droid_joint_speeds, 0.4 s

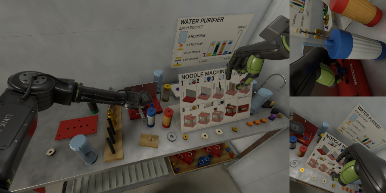R joints 91 64 -51 120 84 -98 42, 421 -259 1178, 0 0 -100, 98 18 0, 18, tips 15 24 124, 15 71 125, 7 43 74, -10 40 66, -21 39 59. L joints 91 20 -117 90 36 -43 41, 585 34 874, 41 29 -87, -59 81 -1, 9, tips 15 -30 124, 16 -63 125, 7 -45 62, -10 -43 56, -22 -42 51. Torso joints 431. Base. Head 2 44. Camera 106 1 1404, 72 3 -69, 4 -100 0

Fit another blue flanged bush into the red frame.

[0.00, 0.00, 0.00, 0.00, 0.00, 0.00, 0.00, 0.81, 0.000, 0.000, 0.000, 0.000, 0.000, 0.000, 0.000, 0.000, 0.000, 0.000, 0.000, 0.000, 0.000, 0.000, 0.000, -0.04, -0.01, 0.00, -0.03, -0.03, 0.01, 0.01, 1.00, 0.000, 0.000, 0.000, 0.001, 0.002, -0.001, 0.000, 0.000, 0.000, 0.000, 0.000, 0.000, 0.000, 0.000, 0.000, 0.000, 0.000, 0.000, 0.000, 0.00, 0.00]
